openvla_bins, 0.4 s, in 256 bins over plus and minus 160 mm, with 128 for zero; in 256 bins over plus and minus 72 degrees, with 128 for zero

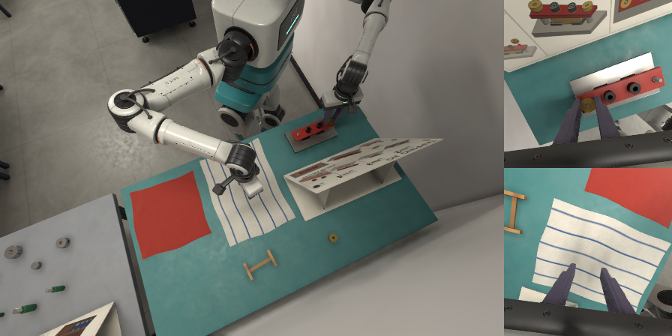R -19 71 819, 3 35 94, -56 -77 31, 51. L 310 -189 955, 2 35 94, -98 20 -5, 27. Base. Camera 1758, -2 -35 -94

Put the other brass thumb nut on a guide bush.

128 128 128 128 128 128 101 128 128 128 128 128 128 80 128 128 128
